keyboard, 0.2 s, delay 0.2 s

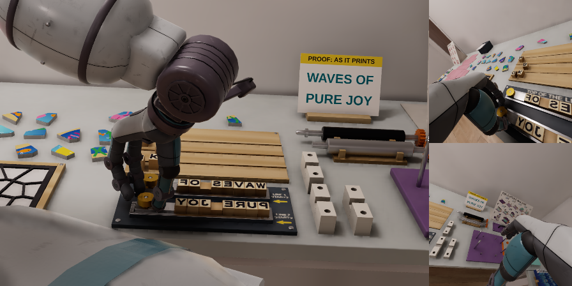R 385 187 651, 0 100 0, 37 0 93, 119, tips 21 -14 152, 30 130 154, 6 130 155. L -83 457 741, 0 100 1, 76 1 -65, 33, tips 22 -31 153, 33 -85 155, 9 -84 154. Camera 502, 2 45 90, 100 -5 0

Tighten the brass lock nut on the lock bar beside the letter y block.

L> x3 thumb 0 -2 0 index 0 2 0 middle 0 2 0
